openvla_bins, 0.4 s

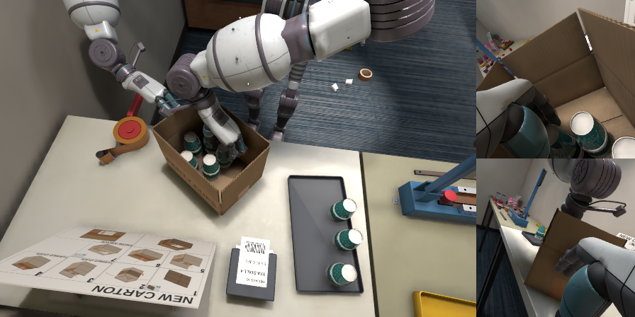R -216 -148 860, 39 57 73, 63 41 -66, 110, tips 22 -7 153, 30 123 155, 6 124 154. L -47 -27 790, -4 45 89, -84 -50 22, 39, tips 21 -29 153, 30 -88 154, 6 -88 154. Base. Camera 784, 3 -45 -89

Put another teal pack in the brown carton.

128 128 128 128 128 128 237 128 128 128 128 128 128 128 128 128 128 128 128 128 128 128 96 128 131 128 128 125 128 128 125 128 128 128 128
